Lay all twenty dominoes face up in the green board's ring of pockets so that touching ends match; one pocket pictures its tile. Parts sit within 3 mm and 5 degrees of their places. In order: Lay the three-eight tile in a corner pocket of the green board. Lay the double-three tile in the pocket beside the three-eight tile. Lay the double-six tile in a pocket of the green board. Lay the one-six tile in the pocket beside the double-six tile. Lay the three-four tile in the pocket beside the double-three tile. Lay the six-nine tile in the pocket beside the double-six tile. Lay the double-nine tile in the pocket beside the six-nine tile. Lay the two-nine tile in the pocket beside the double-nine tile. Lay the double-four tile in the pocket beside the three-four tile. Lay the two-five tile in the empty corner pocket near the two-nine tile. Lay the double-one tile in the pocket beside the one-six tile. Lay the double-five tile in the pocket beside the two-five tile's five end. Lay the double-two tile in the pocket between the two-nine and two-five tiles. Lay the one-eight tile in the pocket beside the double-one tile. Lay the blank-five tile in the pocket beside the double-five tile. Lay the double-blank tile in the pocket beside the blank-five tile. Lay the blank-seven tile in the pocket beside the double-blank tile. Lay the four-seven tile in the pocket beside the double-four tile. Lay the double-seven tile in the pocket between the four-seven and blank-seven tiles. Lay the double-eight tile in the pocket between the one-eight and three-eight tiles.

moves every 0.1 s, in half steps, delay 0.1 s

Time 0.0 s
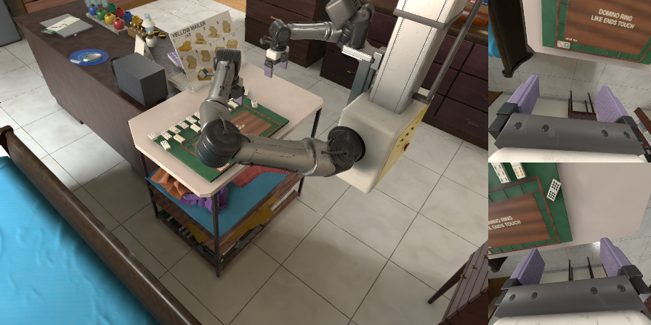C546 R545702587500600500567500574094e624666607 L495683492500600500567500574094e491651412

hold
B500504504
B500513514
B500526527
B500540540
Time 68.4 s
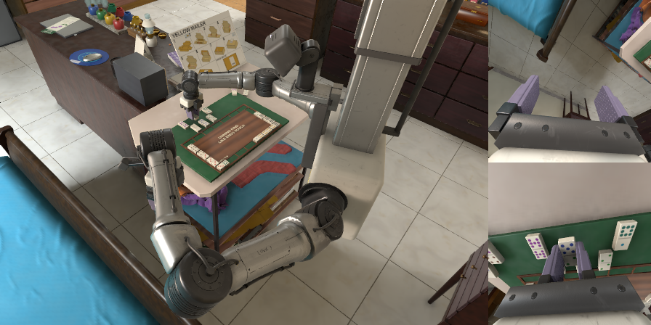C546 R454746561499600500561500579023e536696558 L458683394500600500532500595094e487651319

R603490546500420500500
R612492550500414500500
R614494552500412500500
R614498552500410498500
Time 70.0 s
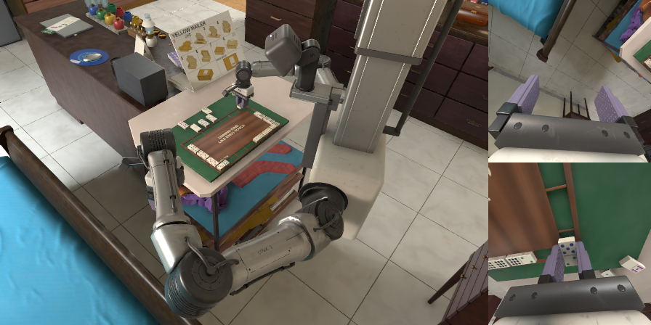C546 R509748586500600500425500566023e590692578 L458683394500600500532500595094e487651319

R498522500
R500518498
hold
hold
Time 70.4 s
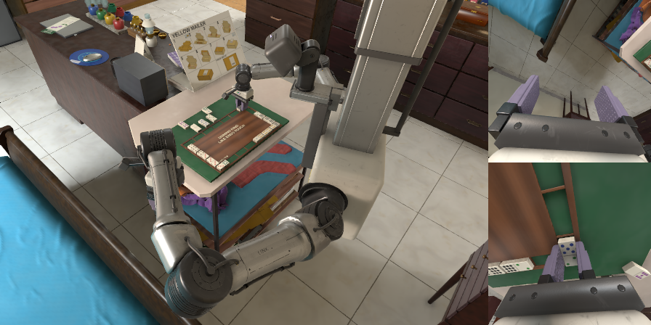C546 R509751586499600500425499567023e589692578 L458683394500600500532500595094e487651319

hold
R502502498
R502496498
hold
R500498500
R500506500
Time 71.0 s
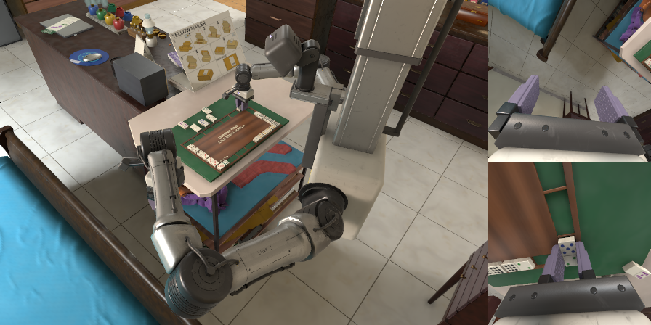C546 R509751585500600500425500566023e589691578 L458683394500600500531500595094e487651319

R500508500
R500506500
R500502500
hold
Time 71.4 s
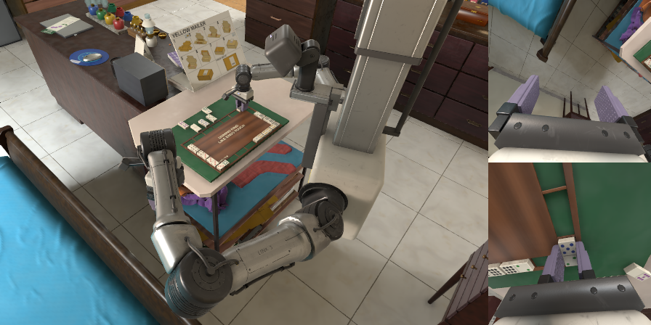C546 R509752585500600500425500566023e589692578 L458683394500600500532500595094e487651319

hold
R500502500500498500513
hold
R500502500500500500500
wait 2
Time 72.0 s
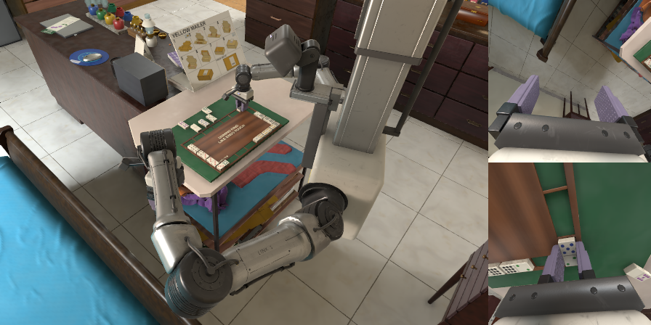C546 R509752585500600500425500566023e589692578 L458683394500600500532500595094e487651319

R500500500
hold
hold
R500492500
R500480500
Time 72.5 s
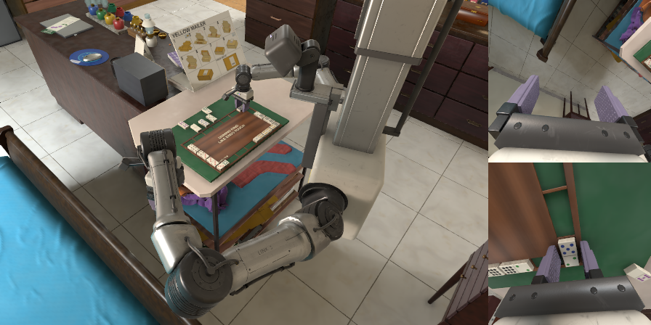C546 R509752585500600500425500566036e589692578 L458683394500600500532500595094e487651319

R502468510500496500500
R504464526500490500500
R508468552500478500500
R510476580500466500500
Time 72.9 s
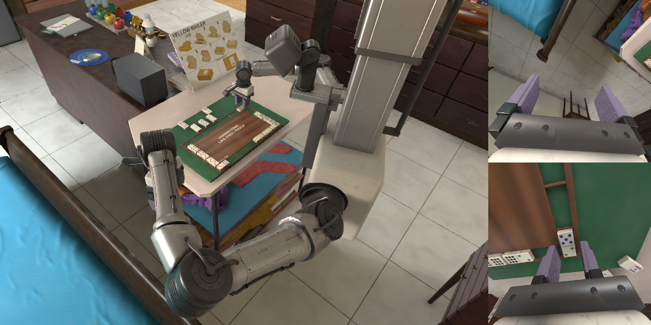C546 R510747588500600500423500564036e590690578 L458683394500600500532500595094e487651319

R513484604500456500500
R514492616500450500500
R513502610500452500500
R512514590502460500500
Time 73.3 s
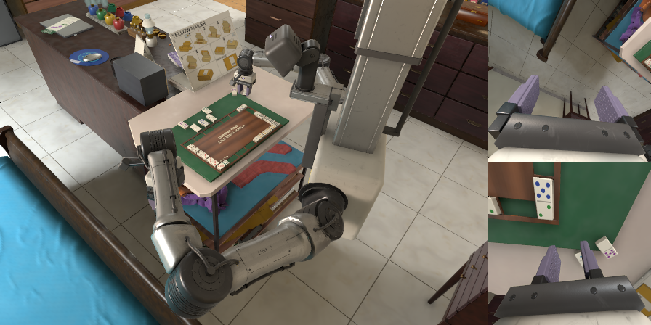C546 R512743608500600499407500538036e588690578 L458683394500600500532500595094e487651319

R508522564502472500500
R506526537502484500500
R502520518502492500500
hold
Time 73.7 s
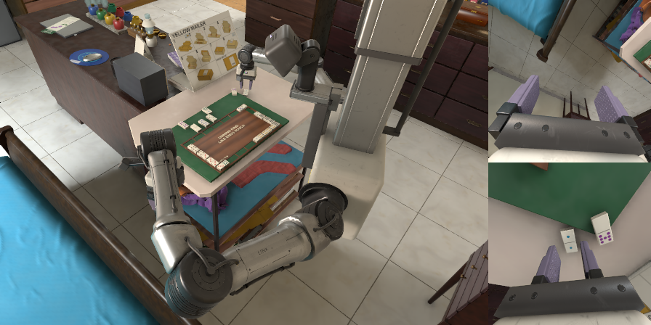C546 R514747623500600500401500516036e581692577 L458683394500600500532500595094e487651319

hold
hold
R500514502
R500526502
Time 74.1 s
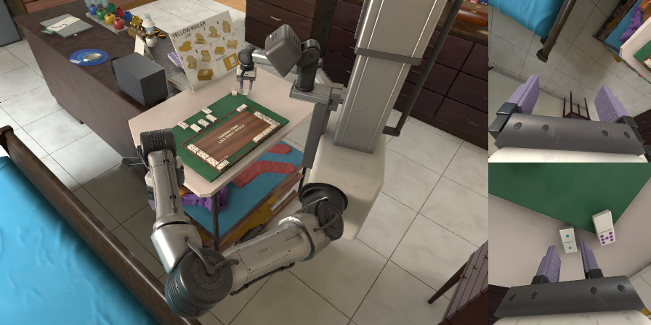C546 R514748623500600500401500515036e581693577 L458683394500600500532500595094e487651319

R500532500e497504497
R500528500
R500520500
R500514500500502500482
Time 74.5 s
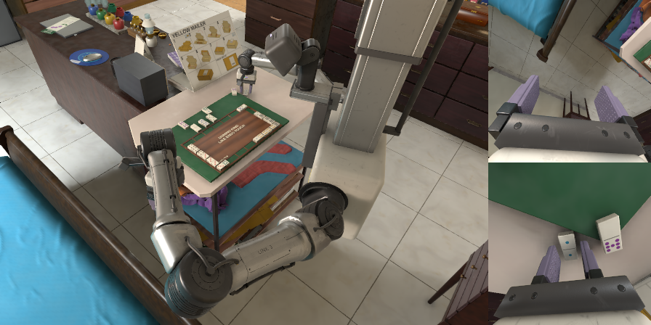C546 R514753623500600500401500515036e580694577 L458683394500600500532500595094e487651319

hold
hold
hold
hold
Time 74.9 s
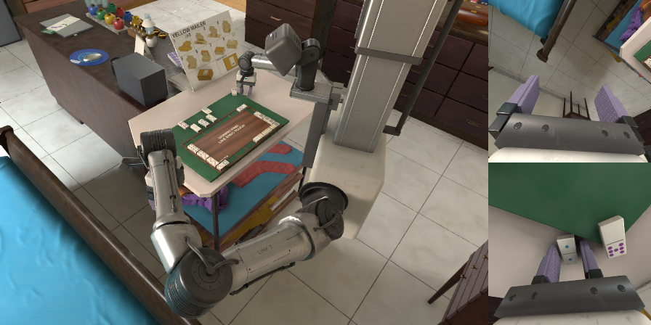C546 R514755623500600500401500516032e580694577 L458683394500600500532500595094e487651318

hold
R500496500
R500478500
R500458498
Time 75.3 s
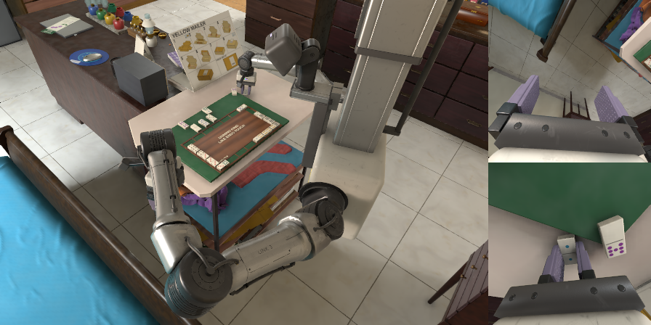C546 R514754623500600500401500516023e580694577 L458683394500600500532500595094e487651318

R501458485500502500500
R502468465500504500500
R504480436498510500500
R506486408498514500500
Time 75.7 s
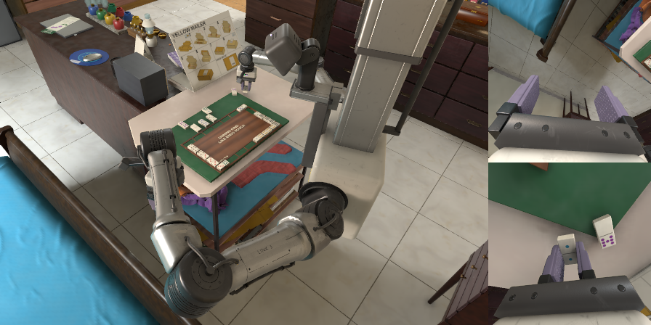C546 R514746618500600501402500519023e586691578 L458683394500600500532500595094e487651318

R506488390500518500500
R505488380500518500500
R505490376498520500500
R505494376498520498500
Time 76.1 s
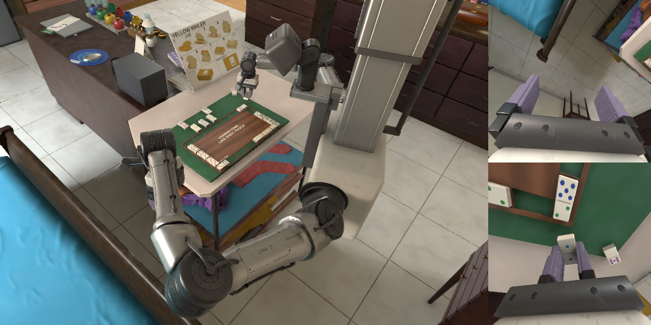C546 R516744595500600501405499531023e596689578 L458683394500600500532500595094e487651318

R507496375498520498500
R507496375498520500500e504494501
R505498376498520500500e496498501
R505502376498518500500e482504500
